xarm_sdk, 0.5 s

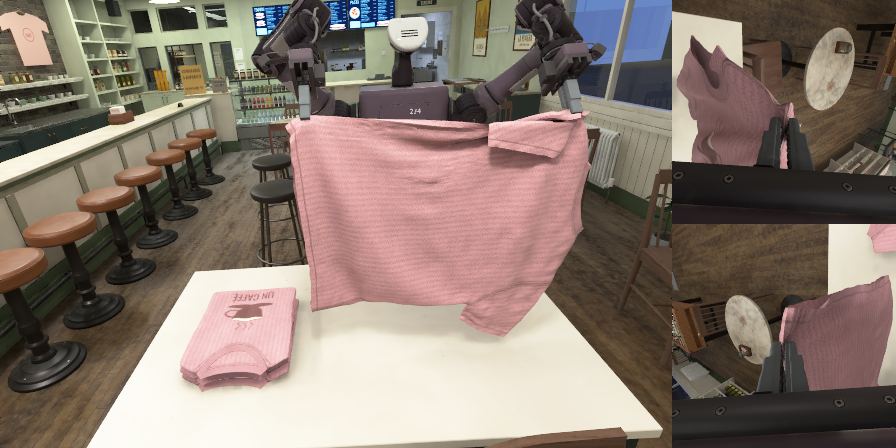R 620 -251 630, 66 4 -75, -75 -5 -66, 2. L 586 296 604, 65 4 -76, 75 5 65, 6. Base. Camera 1416 -132 752, -90 -8 -42, -6 100 -7
right.set_servo_cartesian([620.0, -250.9, 630.4, -138.9, 0.0, -86.5])
right.set_gripper_position(18)
left.set_servo_cartesian([586.0, 295.7, 603.7, 139.1, -0.1, 93.5])
left.set_gripper_position(45)
base.move(0.0, 0.0, 0.0)

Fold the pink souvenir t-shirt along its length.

right.set_servo_cartesian([619.9, -251.2, 630.6, -138.8, 0.0, -86.5])
right.set_gripper_position(14)
left.set_servo_cartesian([585.9, 295.9, 603.9, 139.0, -0.1, 93.6])
left.set_gripper_position(33)
base.move(0.0, -0.1, 0.0)
